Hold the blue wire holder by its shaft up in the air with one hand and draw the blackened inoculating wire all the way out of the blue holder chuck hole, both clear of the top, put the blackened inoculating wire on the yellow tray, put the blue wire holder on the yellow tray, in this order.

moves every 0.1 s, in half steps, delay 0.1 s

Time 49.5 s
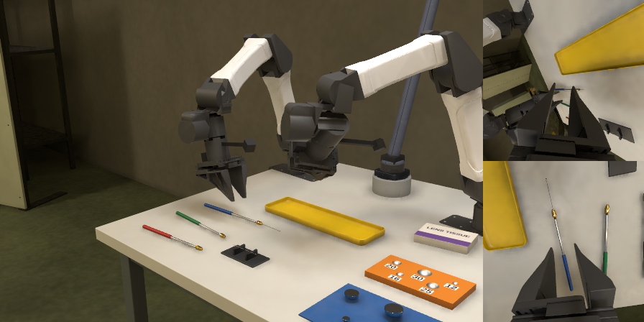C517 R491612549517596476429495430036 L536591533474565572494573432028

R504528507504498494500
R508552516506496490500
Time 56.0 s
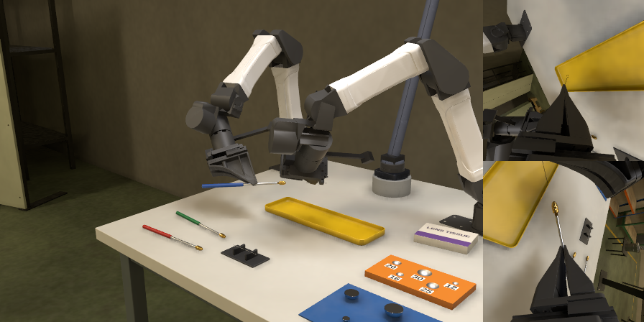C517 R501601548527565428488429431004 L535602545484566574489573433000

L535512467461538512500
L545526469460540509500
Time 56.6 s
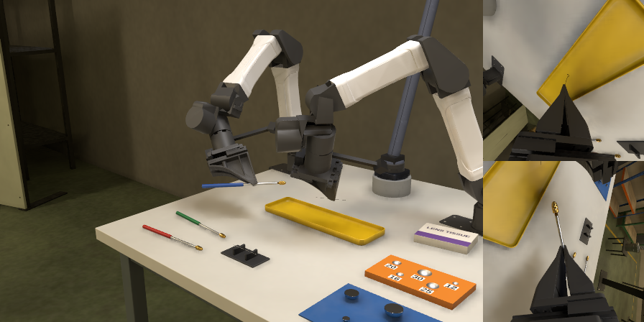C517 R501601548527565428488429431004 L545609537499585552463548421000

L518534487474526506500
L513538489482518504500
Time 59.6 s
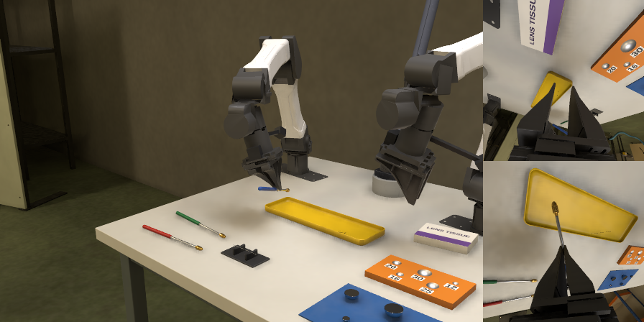C517 R517607548529595485592468476004 L580598501478593528447512416028

R525518497512434534500
R523520497514434533500
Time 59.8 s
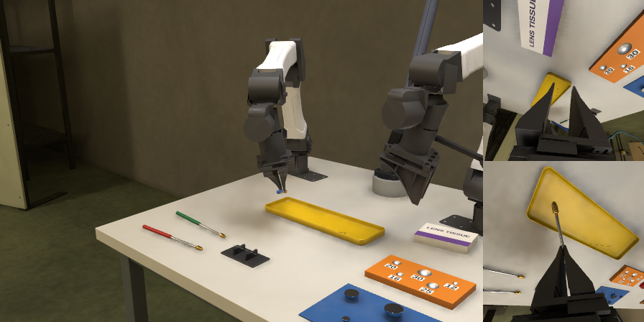C517 R519608548520598494598480495004 L581598501477593528447512416031

R521526503516434532500
R519532506517434534500
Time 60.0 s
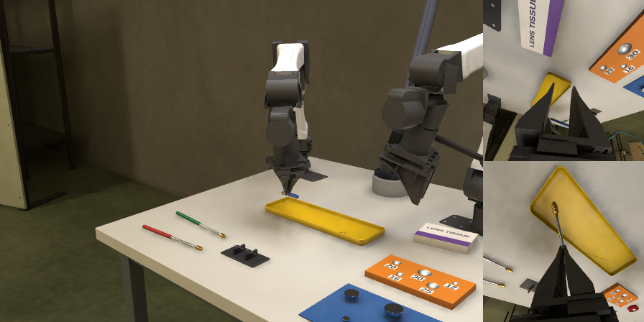C517 R521610547510599501598490516004 L581598501477593528447512416031

R516530505514438533500
R514530506515442530500
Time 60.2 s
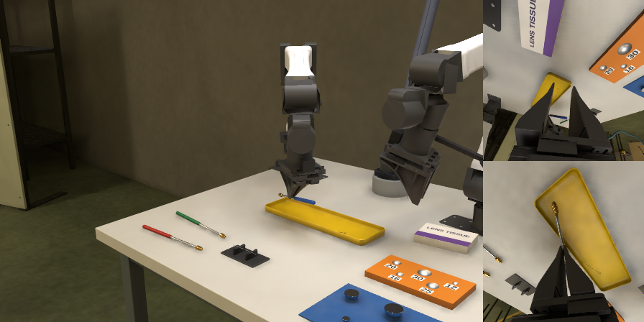C517 R523612547498600505593500536004 L581598501477593528447512416031

R512528505513448527500
R509530505512456523500
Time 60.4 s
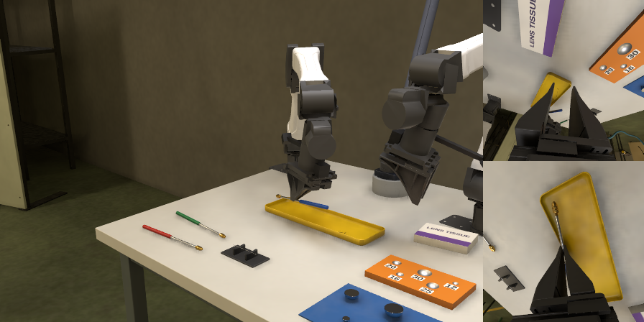C517 R524614548488599507585507552004 L581598501477593528447512416031

R511538504508472516500
R514548502
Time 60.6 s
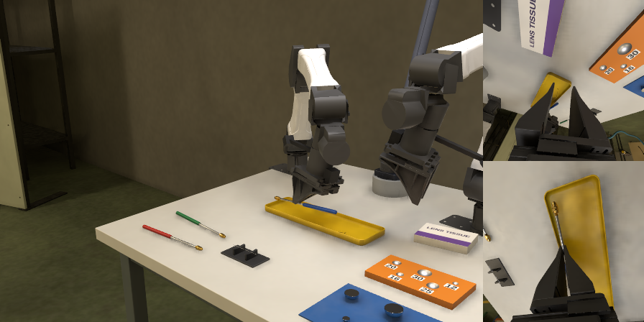C517 R525616548480598508577511562004 L581598501477593528447512416031

R512548501
R505542502
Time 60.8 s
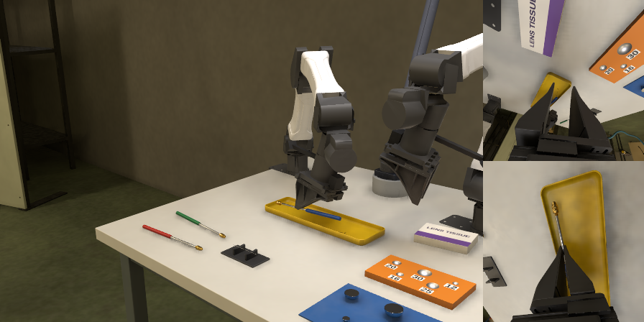C517 R526619548479597508576511564004 L581598501477593528447512416031

R501528502502498504500
hold
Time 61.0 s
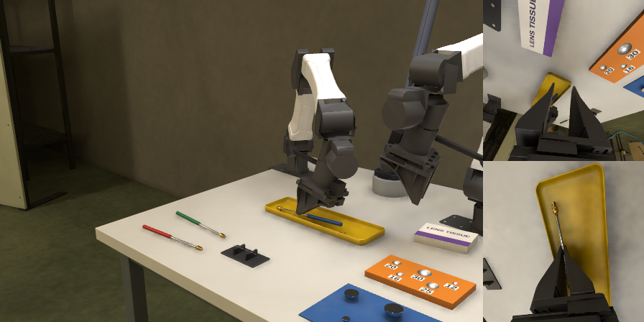C517 R527623548479597508575511565004 L581598501477593528447512416031

hold
R500508500504500504500
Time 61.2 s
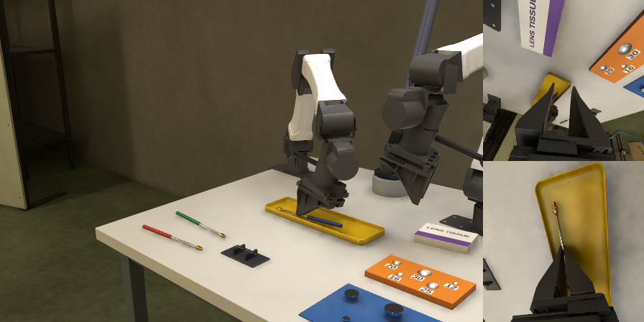C517 R527623548478597507575512565004 L581598501477593528447512416031

R500506496505502506514
R500506491
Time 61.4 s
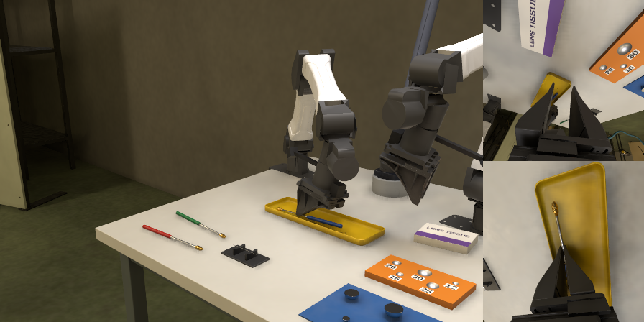C517 R527623548477597509575512565005 L581598501477593528447512416031

hold
hold
